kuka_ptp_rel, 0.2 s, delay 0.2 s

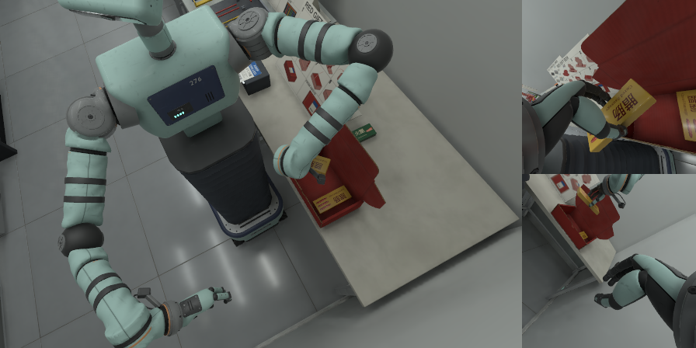R joints 55 45 -29 75 127 -94 -36, 551 -179 1131, 18 17 -97, 0 99 17, 26, tips 13 20 104, 17 59 106, 3 59 105. L joints 96 55 -104 117 -112 117 -16, 325 224 1068, 0 0 -100, 62 -78 0, 46, tips 13 -9 104, 18 -68 106, 3 -68 105. Torso joints 376. Base. Camera 624 -7 1859, -39 10 -92, 48 87 -11

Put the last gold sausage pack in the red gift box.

R: GRIP(26.2)
L: PTP_REL {A1 -0.56, A2 -1.35, A3 -3.44, A4 0.93, A5 -4.92, A6 -3.04, A7 -3.51}
L: GRIP(31.5)
